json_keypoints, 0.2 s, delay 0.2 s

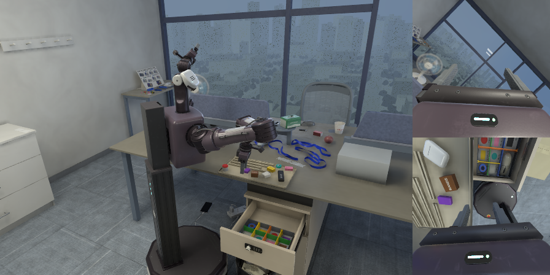R 332 -150 400, -5 8 -100, -70 -72 -2, 53. L 295 441 999, 56 77 30, 46 -60 65, 110. Base. Camera -390 -1376 1179, 35 86 -38, 92 -40 -5
{"right": {"points": [338.5, -159.7, 519.4, 357.8, -123.3, 400.8, 306.6, -175.9, 399.1]}, "left": {"points": [227.2, 349.1, 962.3, 324.9, 402.6, 1041.1, 264.6, 480.2, 956.1]}, "base": [0.0, 0.0, 0.000]}

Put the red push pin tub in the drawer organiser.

{"right": {"points": [325.6, -69.4, 523.1, 351.5, -38.0, 404.4, 286.9, -72.9, 403.8]}, "left": {"points": [227.8, 349.4, 962.3, 325.5, 402.9, 1041.1, 265.2, 480.5, 956.0]}}
